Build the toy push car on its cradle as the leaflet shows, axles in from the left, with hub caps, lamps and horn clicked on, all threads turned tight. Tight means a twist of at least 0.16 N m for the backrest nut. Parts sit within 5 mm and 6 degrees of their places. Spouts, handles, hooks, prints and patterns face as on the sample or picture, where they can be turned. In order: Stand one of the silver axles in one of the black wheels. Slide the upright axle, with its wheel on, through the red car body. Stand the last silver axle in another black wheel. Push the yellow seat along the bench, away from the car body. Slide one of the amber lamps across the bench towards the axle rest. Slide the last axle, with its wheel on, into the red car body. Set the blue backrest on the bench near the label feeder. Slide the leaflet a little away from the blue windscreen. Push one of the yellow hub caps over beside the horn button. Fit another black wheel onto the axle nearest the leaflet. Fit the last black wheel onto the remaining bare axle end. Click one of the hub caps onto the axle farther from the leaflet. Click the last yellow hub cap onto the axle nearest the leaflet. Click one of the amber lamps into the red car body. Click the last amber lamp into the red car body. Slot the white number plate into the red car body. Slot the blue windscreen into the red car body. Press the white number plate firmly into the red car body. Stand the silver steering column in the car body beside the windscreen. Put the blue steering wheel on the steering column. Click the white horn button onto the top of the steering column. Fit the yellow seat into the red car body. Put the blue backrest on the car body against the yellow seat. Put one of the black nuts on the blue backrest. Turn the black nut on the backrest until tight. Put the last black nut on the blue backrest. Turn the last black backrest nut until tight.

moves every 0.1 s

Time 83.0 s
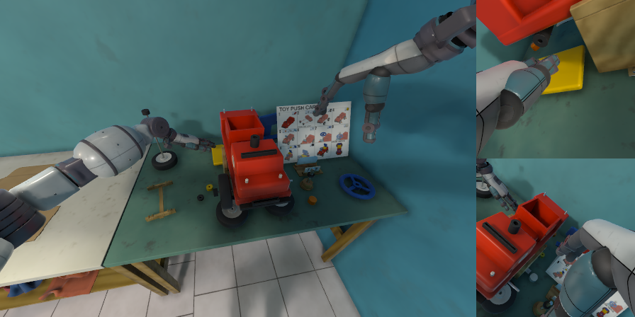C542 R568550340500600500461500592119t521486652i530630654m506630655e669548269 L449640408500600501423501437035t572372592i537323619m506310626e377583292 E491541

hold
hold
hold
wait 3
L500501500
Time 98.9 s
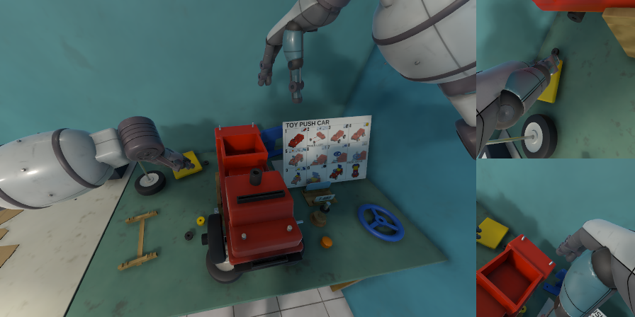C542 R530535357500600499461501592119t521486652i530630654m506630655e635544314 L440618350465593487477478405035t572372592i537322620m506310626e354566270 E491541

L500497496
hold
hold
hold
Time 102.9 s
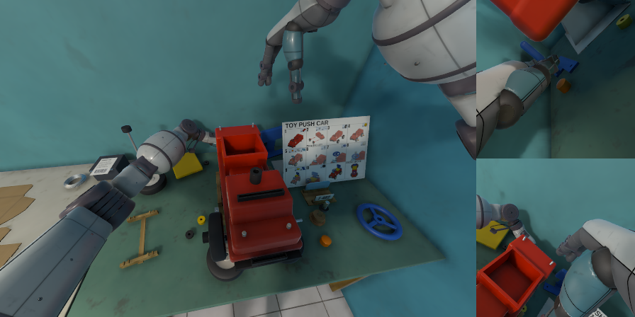C542 R530534357500600500461500592119t521486652i530630654m506630655e635544315 L488647431526592529406530487035t572372592i537322620m506310626e416597309 E491541

L502511499
hold
L500499500
hold
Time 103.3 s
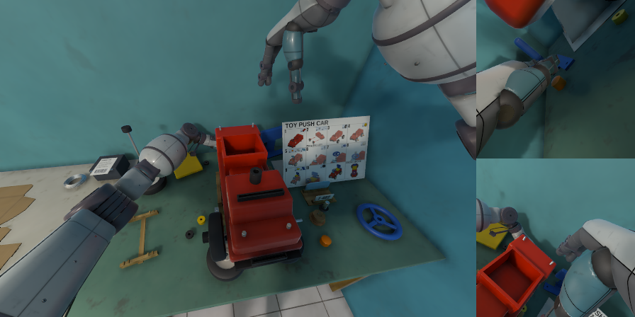C542 R530534357500600500461500592119t521486652i530630654m506630655e635544316 L488650430526592530406531487035t572372592i537322620m506310626e417599308 E491541

L501501499
L505507496
L510515492
L513520490
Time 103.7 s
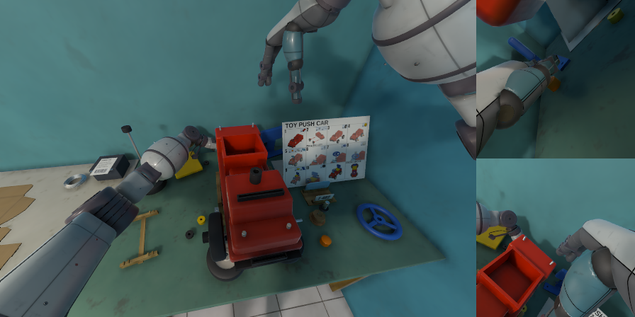C542 R530535357500600500461500592119t521486652i530630654m506630655e635544316 L491654428526592529406531487035t572372592i537322620m506310626e417601307 E491541

L512521492501500500500
L509518497
L505515501
L502511502
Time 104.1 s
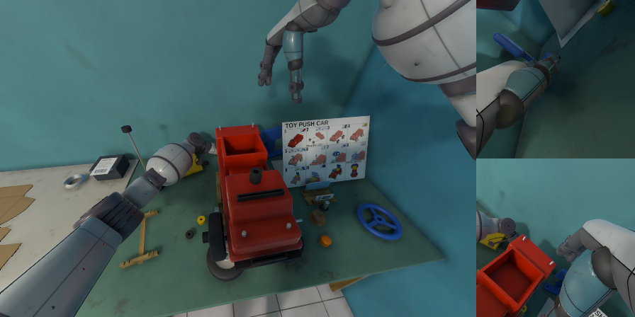C542 R530534357500600500461500592119t521486652i530630654m506630655e635544316 L494661427526592530406531487035t572372592i537322620m506310626e420605306 E491541

L501509501
L501506500
L500505500
L499506500
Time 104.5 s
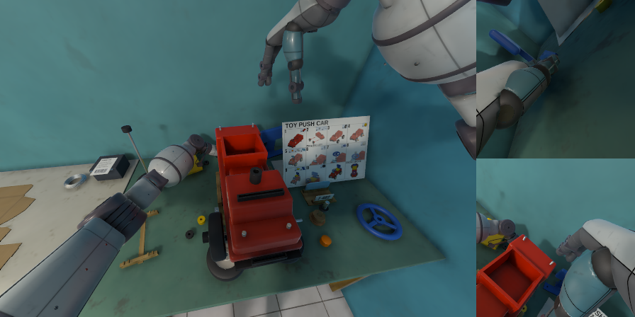C542 R530534357500600500461500592119t521486652i530630654m506630655e635544316 L495664427526592530406531487036t572372592i537322620m506309624e422606306 E491541

L500506500
Lm501502502
L500503500
hold
Lm501504505
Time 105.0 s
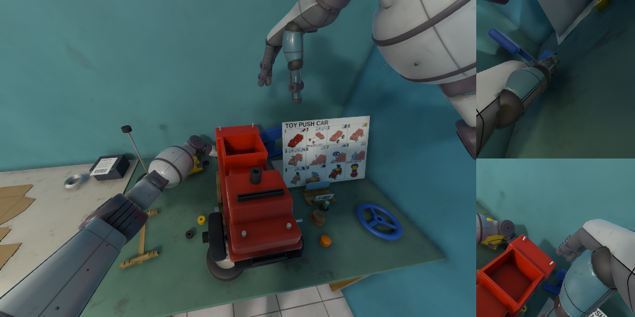C542 R530534357500600500461500592119t521486652i530630654m506630655e635544316 L495665427527591531406532487037t572372592i537322620m505308622e422607306 E491541

hold
L499503498499499501500m502505506
L498505496499498501500m502506506e490502496
L496505490500495502500m502506506e479506489
L494504485500494502500m502507507e472509483
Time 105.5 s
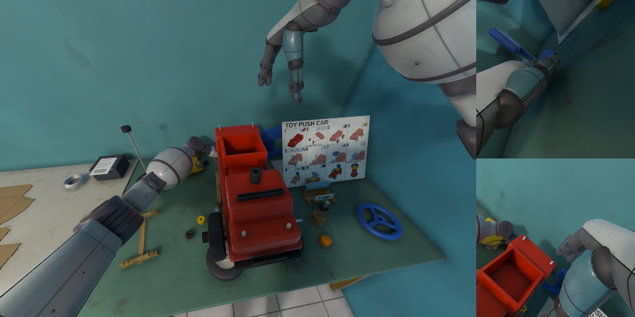C542 R530534357500600500461500592119t521486652i530630654m506630655e635544316 L494665425526591531407532484037t572372592i537322620m505308622e418608303 E491541

L494504484499494502500m503506507e475507483
L495504486499495501500m503506507e480505487
L497504492
Lm503506508
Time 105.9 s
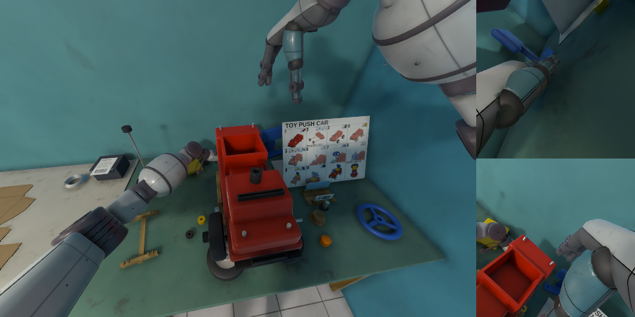C542 R530534357500600500461500592119t521486652i530630654m506630655e635544316 L492665420524591533408533477037t572372592i537322620m505308622e409611298 E491541

hold
Lm504507509
Lm503509510
Lm503508509
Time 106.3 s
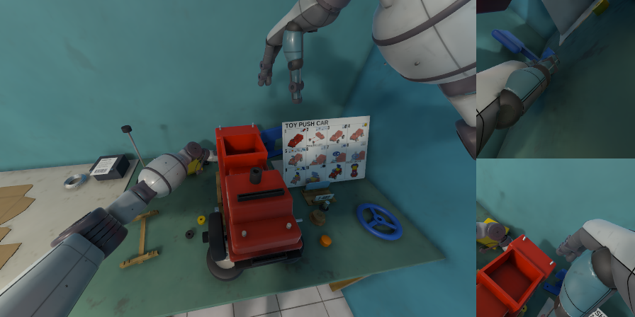C542 R530534357500600500461500592119t521486652i530630654m506630655e635544316 L492665420525591533409534477037t572372592i537322620m506308624e409611297 E491541

L500504500499500503500m503509510
hold
hold
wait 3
Lm503509509
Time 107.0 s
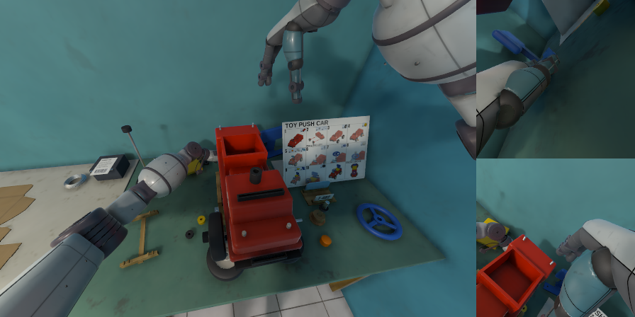C542 R530534357500600500461500592119t521486652i530630654m506630655e635544316 L492665420525591534409534477036t572372592i537322620m506309625e409611297 E491541

hold
hold
Lm503509509
Lm502509510
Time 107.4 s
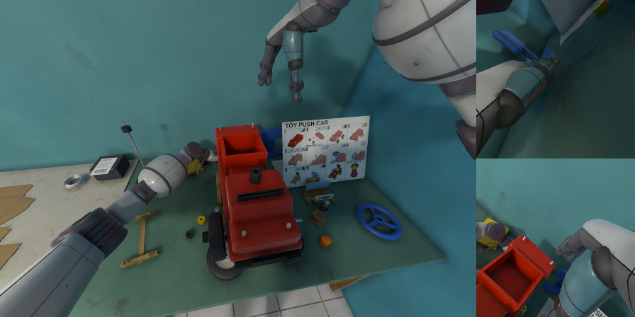C542 R530534357500600500461500592119t521486652i530630654m506630655e635544316 L492665420525591534409534477036t572372592i537322620m507310625e409611297 E491541

hold
Lm502509510
L499505498m502510510
L495506489499497503500
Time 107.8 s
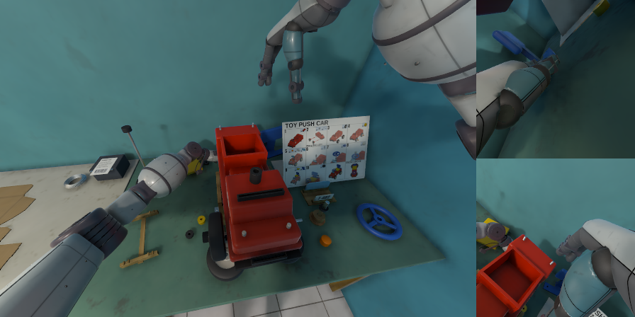C542 R530534357500600500461500592119t521486652i530630654m506630655e635544316 L492664420525591534409534477036t572372592i537322620m506310625e409611297 E491541

L490506479499493503500
L485506471499492503500
L483504468498493503500
L482505468498495503500m505510510
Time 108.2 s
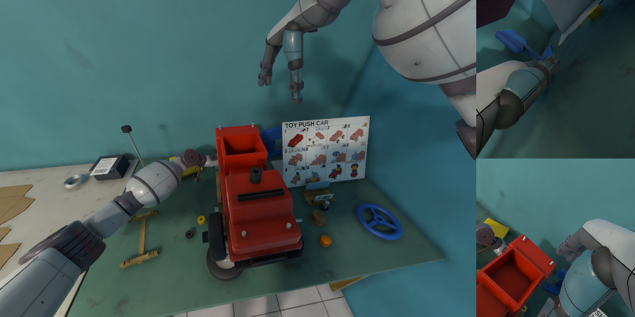C542 R530534357500600500461500592119t521486652i530630654m506630655e635544316 L487664410521591536412533467036t572372592i537322620m505310625e396613288 E491541

L481505469498497503500
L479504470e470494479
L478503470498499504500m505510510
L477501471497500506500
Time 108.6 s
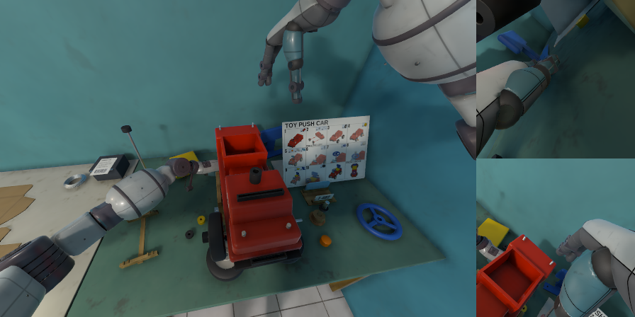C542 R530534357500600500461500592119t521486652i530630654m506630655e635544316 L479664398518591537413532463035t572372592i537322620m506311626e383612277 E491541

L477500472496500507500m505510510
L477500473496501507500m505510511
L478500473496501507500
L477501472496501507500
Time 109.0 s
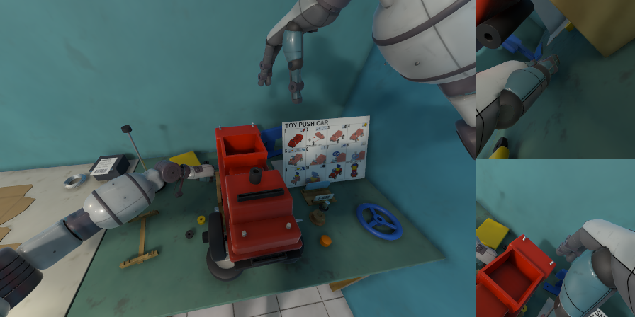C542 R530534357500600500461500592119t521486652i530630654m506630655e635544316 L469662387512593534411525462035t572372592i537322620m506310626e373608270 E491541

L477501472m505510510
L476502471497500505500
L476503472497500505500
L476504472
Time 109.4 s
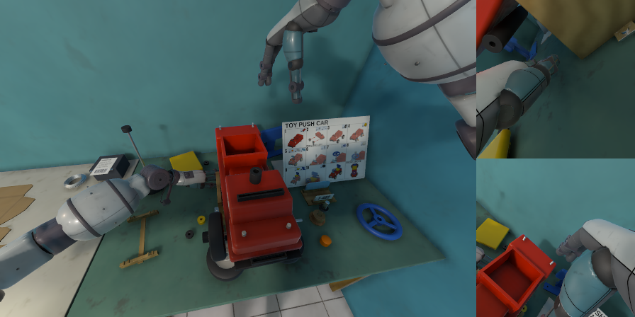C542 R530534357500600500461500592119t521486652i530630654m506630655e635544316 L461661378508594533410522461035t572372592i537322620m507311626e364604260 E491541

L477505471
L477505471e480485478
L476505471
L476505471m504509509
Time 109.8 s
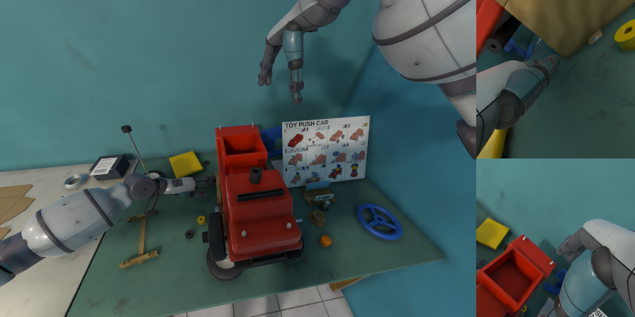C542 R530534357500600500461500592119t521486652i530630654m506630655e635544316 L451660365508594533410521461035t572372592i537322620m507311626e355598249 E491541

L476505471
L477504471
L477505471
L477505471
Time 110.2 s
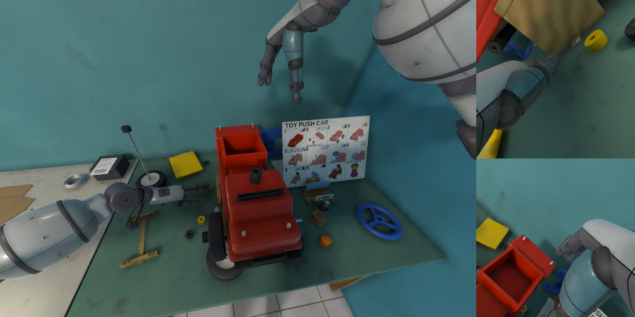C542 R530534357500600500461500592119t521486652i530630654m506630655e635544316 L441660354508594533410521461035t572372592i537322620m507311626e348592238 E491541

L477505471498501503500
L476504471
L477505471m503508509
L480505476
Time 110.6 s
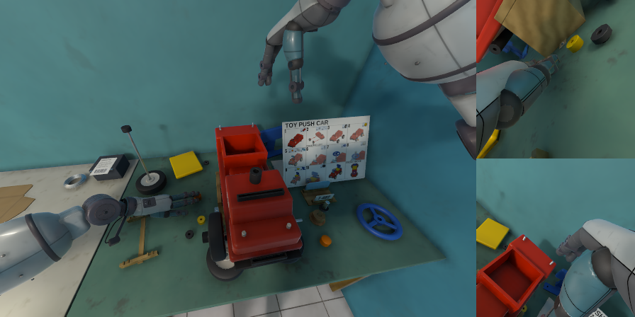C542 R530534357500600500461500592119t521486652i530630654m506630655e635544316 L432660342507594533410521461035t572372592i537322620m507310626e342585226 E491541

L485504481
L491504489m504509509
Lm504508508
hold
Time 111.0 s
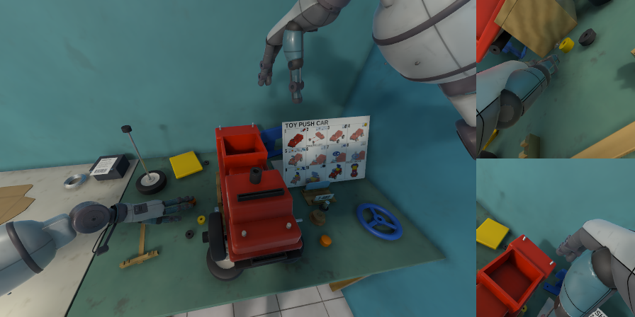C542 R530534357500600500461500592119t521486652i530630654m506630655e635544316 L428660338508594533410521462035t572372592i537322620m506311626e340581222 E491541

Lm504508509
hold
hold
Lm503508508
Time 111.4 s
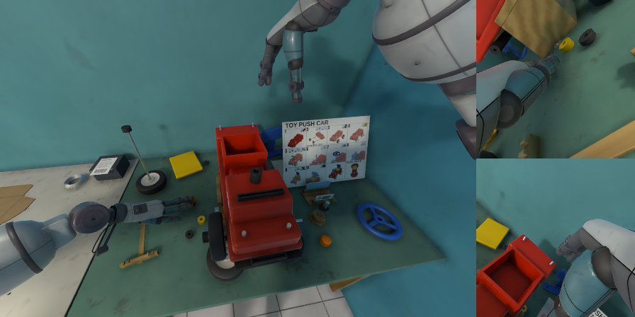C542 R530534357500600500461500592119t521486652i530630654m506630655e635544316 L428660337508594533410521462036t572372592i537322620m507310626e340581222 E491541

hold
hold
hold
Lm502508508
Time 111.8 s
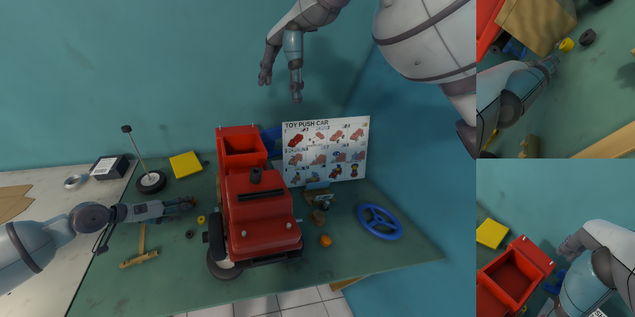C542 R530534357500600500461500592119t521486652i530630654m506630655e635544316 L428660337508594533410521462035t572372592i537322620m507310626e340581222 E491541

hold
hold
hold
L498491498
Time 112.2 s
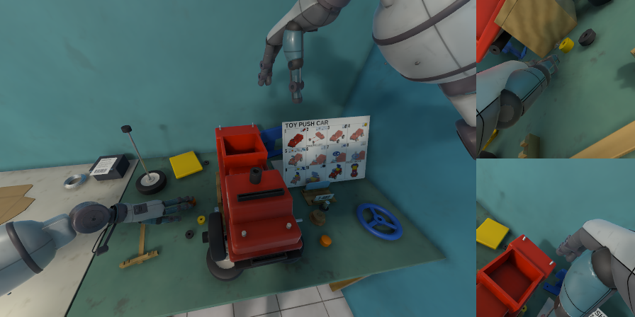C542 R530534357500600500461500592119t521486652i530630654m506630655e635544316 L428660337508594533410521462035t572372592i537322620m506311626e340581222 E491541

L497477496497501503500
L497463494
L498457493m499496496
L499463494m498493493e494478495
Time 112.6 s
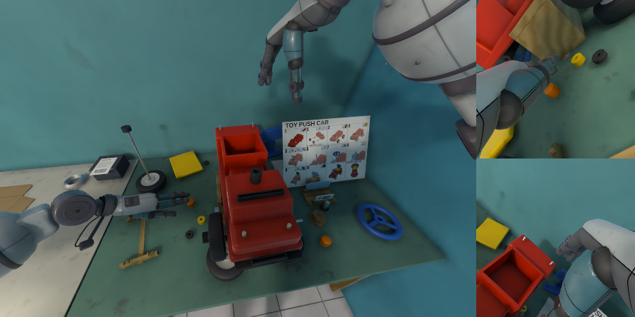C542 R530534357500600500461500592119t521486652i530630654m506630655e635544316 L427645335506595531409518462033t572372592i537322620m508316631e338574219 E491541

L500475496m498493493
L500488498
hold
hold
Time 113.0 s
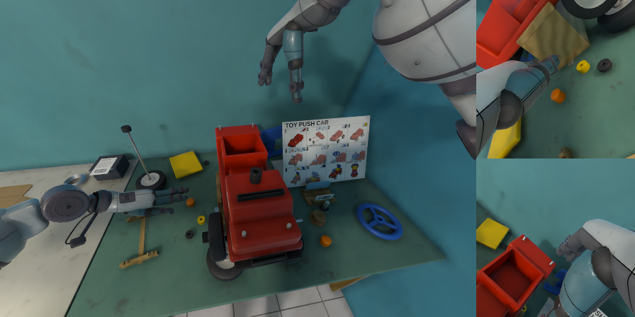C542 R530534357500600500461500592119t521486652i530630654m506630655e635544315 L427640334505595530409517462035t572372592i537322620m507311626e337569218 E491541

hold
Lt501500500
Lt517511504i499502502m500501501
Lt536545521i496508506m499507504
Lt528587540i494510507m499518506
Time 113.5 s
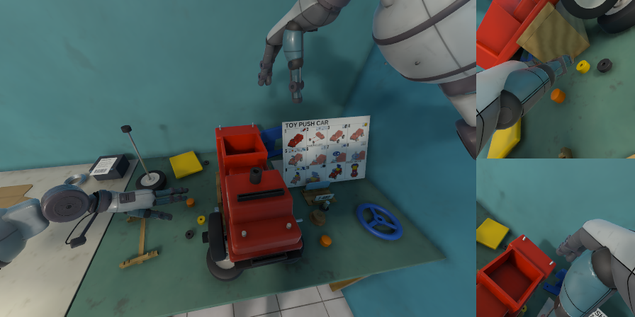C542 R530534357500600500461500592119t521486652i530630654m506630655e635544316 L427640334506595530409517462044t588383597i536325622m507313628e337570219 E491541

Lt487620547i494511507m499523504
Lt430626525i496509504m500520500
Lt420593501i498507503
Lt445550489
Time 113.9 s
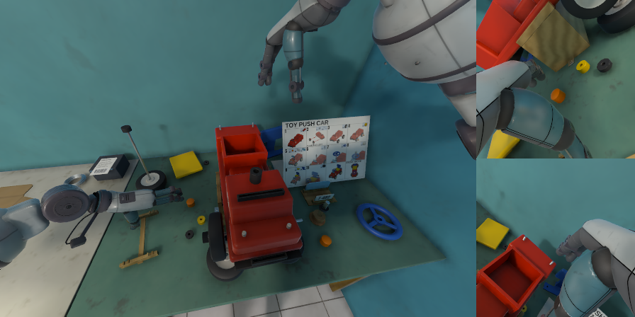C542 R530534357500600500461500592119t521486652i530630654m506630655e635544316 L427640334506595530409517462119t547524642i530338630m506338632e337570219 E491541

Lt476521488m500501500
Li500501500
L500500501500499500500t495496501i500503502m500503502
L497499507501496501500t497490508i500506506m500506505
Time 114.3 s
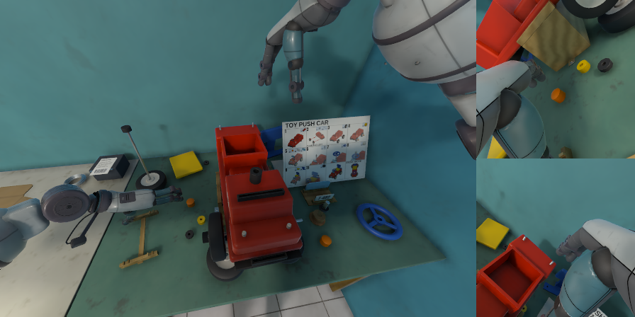C542 R530534357500600500461500592119t521486652i530630654m506630655e635544316 L427640334505595530410517461119t522542633i530341631m506341633e337570219 E491541

L493498515501493503500t498488509i500509508m500509508
L489498524502490505500t500490507i500510510m500510510
L486498530502487507500t500498502i500511509m500511509
L484497533503485508500i500504504m500505504
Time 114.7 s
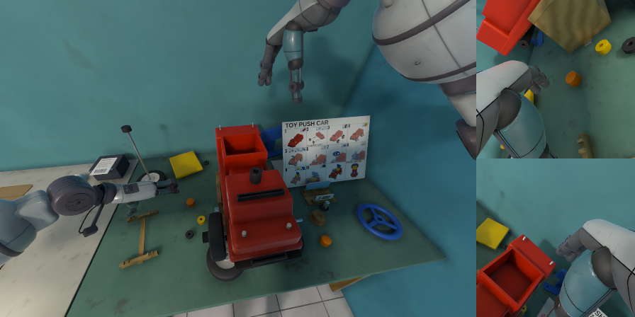C542 R530534357500600500461500592119t521486652i530630654m506630655e635544316 L422640343495595532415513450119t522531641i530351641m506351642e338572223 E491541

L484496534503485508500t500502499i500505503m500504503
L484497534503485508500t500500499
L484497535503485508500t500498500
L484497535504485508500t500498501
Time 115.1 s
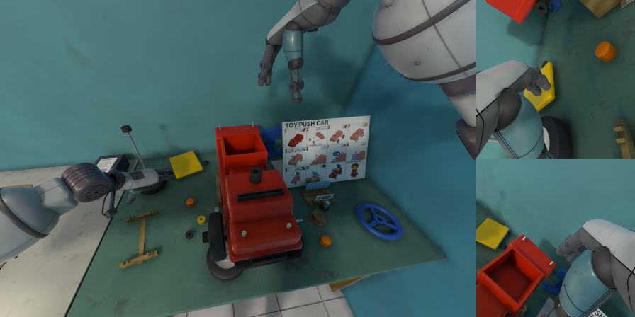C542 R530534357500600500461500592119t521486652i530630654m506630655e635544316 L414638360476592532428505431119t521532641i530356644m506355645e342580231 E491541

L484497535504485508500t500499501
L485497533503485508500
L487498530503487507500t500498501e513514525
L490498522502491506500t500498501i500501501m500502501
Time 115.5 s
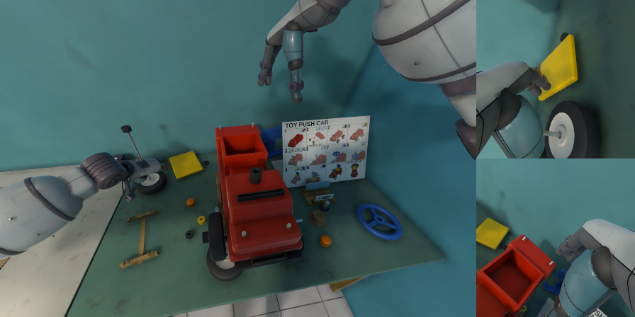C542 R530534357500600500461500592119t521486652i530630654m506630655e635544316 L407637373461587529443502418119t521530642i530356644m506355645e347587241 E491541

L493499514502494504500t500499500i500500501m500501500
L497499506t500499500i500499500
L499500502501499501500i500499500
Lt500499501m500499500
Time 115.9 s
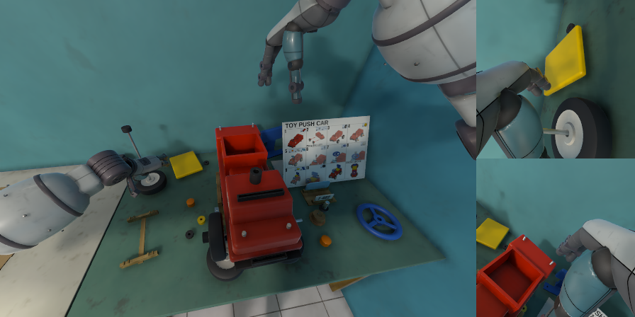C542 R530534357500600500461500592119t521486652i530630654m506630655e635544316 L406637375458586529446502416119t521528643i530356645m506356646e349589245 E491541

hold
L500501500
L498510501
L496519502499500501500
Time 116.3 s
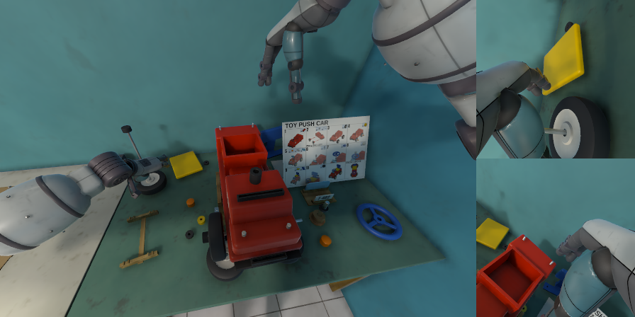C542 R530534357500600500461500592119t521486652i530630654m506630655e635544316 L406638376458586529446502416119t522528644i530355645m506355646e349590244 E491541

L495525502
L495524503
L496521502
L496515502
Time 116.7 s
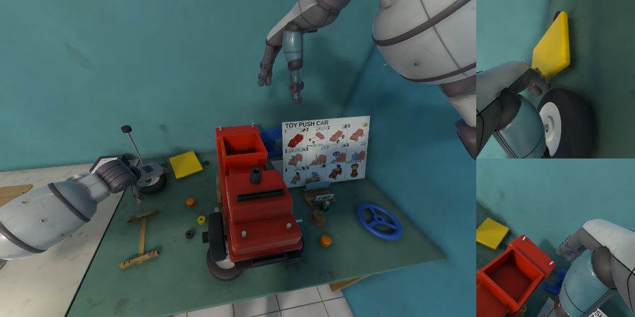C542 R530535357500600500461500592119t521486652i530630654m506630655e635544315 L404649377457586528446501416119t522528644i530355645m506355646e350593244 E491541

L498508501
hold
hold
hold
Lt500497502i500505503m500504502
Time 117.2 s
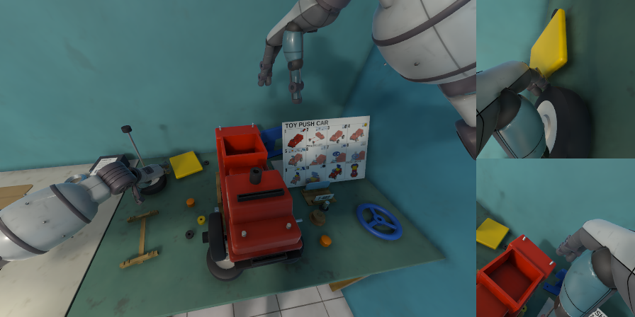C542 R530534357500600500461500592119t521486652i530630654m506630655e635544316 L403650377457586528446501416119t522528644i530356645m506355646e351594244 E491541

Lt500495503i500507504m500506504
Li500507504
Li500506504m500505504
Li500505503m500505503
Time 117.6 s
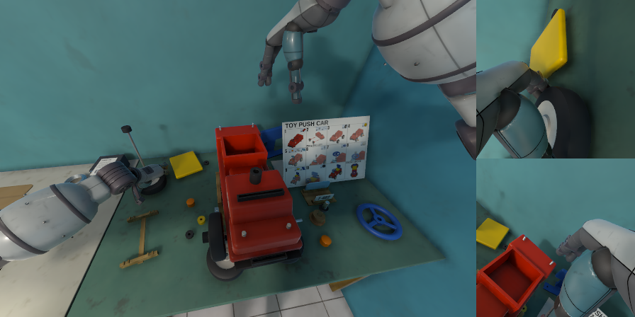C542 R530535357500600500461500592119t521486652i530630654m506630655e635544316 L403650377457586528446501416119t521523647i530363650m506362650e351594244 E491541

Lt500499501i500501501m500505503
Lt500499501i500499499m500506503
Lt500496503m500505503
Lt500495503m500505502
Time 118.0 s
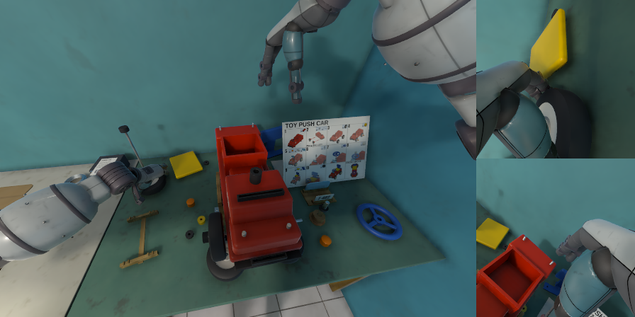C542 R530535357500600500461500592119t521486652i530630654m506630655e635544316 L403650377457586528446501416119t521521648i530363649m506368654e351594244 E491541

Lt500494503m500505501
Lt500493501i500504501m500503500
Lt500481504i500512504m500508501
Lt500469505i500520505m500513501
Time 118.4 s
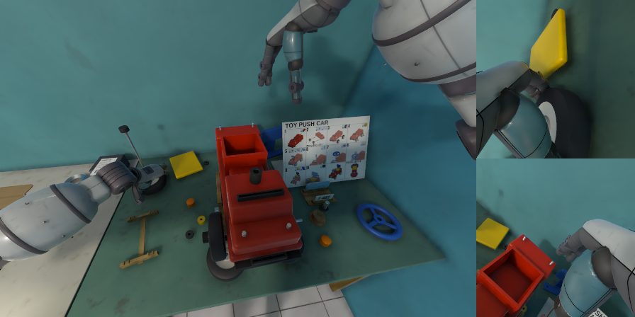C542 R530535357500600500461500592119t521486652i530630654m506630655e635544316 L403650377457586528446501416119t522515650i530368651m506368654e351594244 E491541

Lt500468505i500520505m500516502
Lm500517501
Li499517504
hold
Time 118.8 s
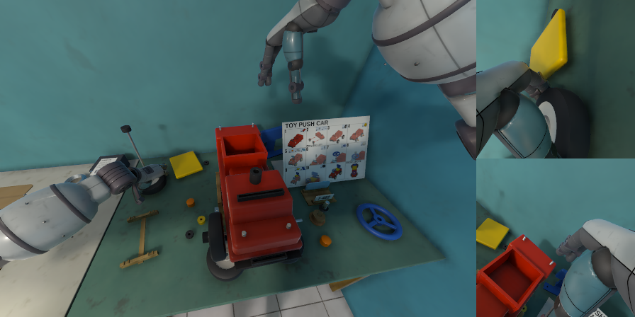C542 R530535357500600500461500592119t521486652i530630654m506630655e635544316 L403650377457586528446501416119t521514650i530369651m505369654e351594244 E491541

hold
hold
L500486501
L500470501
L500456501
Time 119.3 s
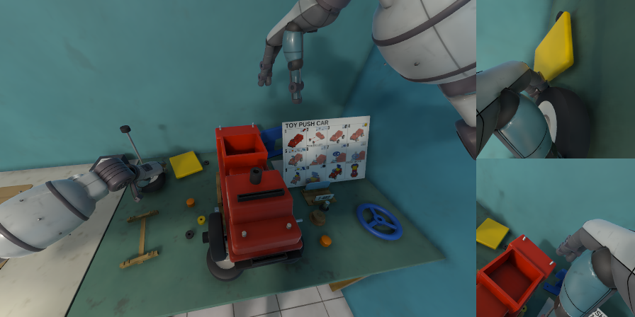C542 R530535357500600500461500592119t521486652i530630654m506630655e635544315 L403647377457586528446500416119t523513651i530368651m505368654e350592244 E491541

L500452499t498472503m501519502e492480504
L500450499e493479505
L500450500t497474503i499522505m502521502e494481506
L501450501e496483507
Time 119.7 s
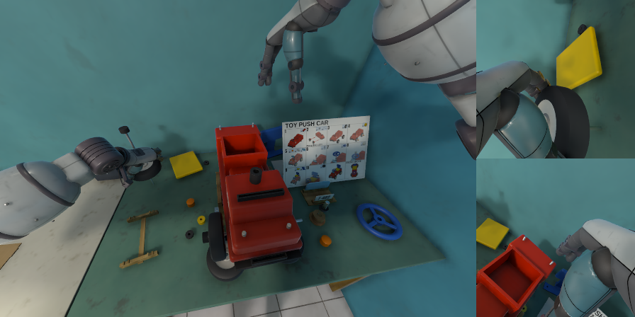C542 R530534357500600500461500592119t521486652i530630654m506630655e635544316 L403624377457586529446501416119t523511652i530365650m505365654e347584246 E491541

L500451501e497484508
L500449501e497483508
L500451499t496475503m501523502
L500450500
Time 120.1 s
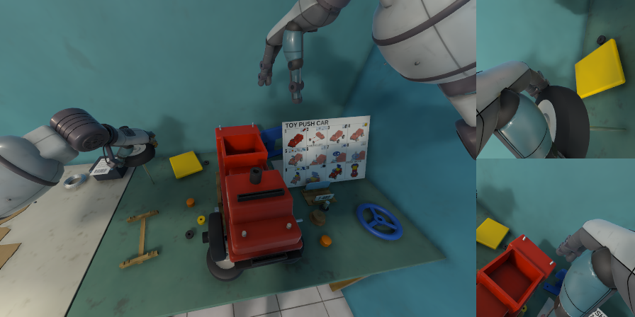C542 R530534357500600500461500592119t521486652i530630654m506630655e635544316 L403603377457586529446501416119t523511652i530366650m506365654e346577250 E491541

L500450500
L500451500499499499500
L499453500498497497500t495475503m502523502
L498466500494493494500
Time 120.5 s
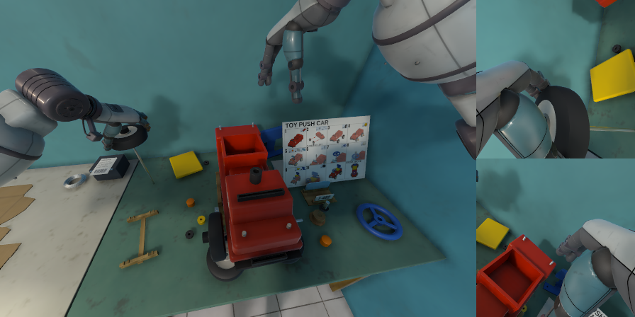C542 R530534357500600500461500592119t521486652i530630654m506630655e635544316 L403585377458586527447501415119t523512652i530366650m506365654e347571255 E491541

L496480499490490491500e506488519
L496491499488488489500
L496495499487487489500
L496499498487487489500
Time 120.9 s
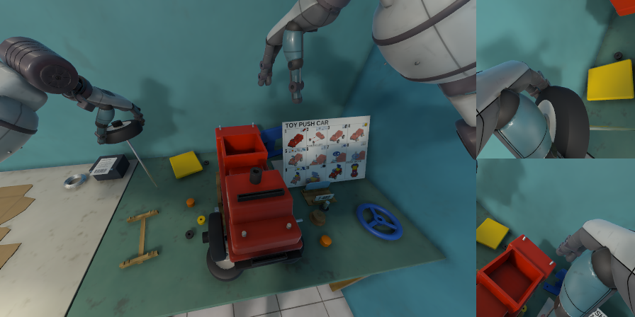C542 R530534357500600500461500592119t521486652i530630654m506630655e635544316 L402578375469595505461493408119t522512652i531366650m506365654e349568262 E491541

L496501498487487489500
L497504499487487489500
L498505500487486489500
L499508500487486489500t496476502i498523505
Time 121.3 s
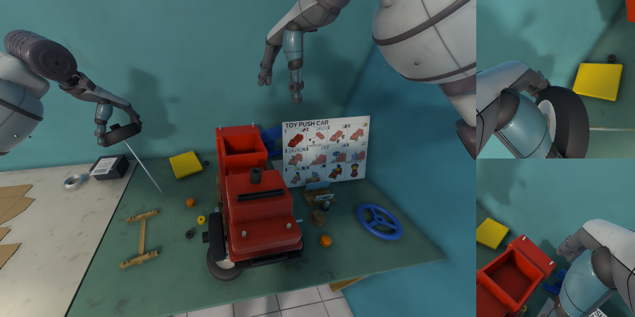C542 R530534357500600500461500592119t521486652i530630654m506630655e635544316 L401579374483597485475481405119t521512652i531366650m506365654e353568268 E491541

L499511500487487489500
L499515501487487489500
L499517501488486489500
L500517501488486489500
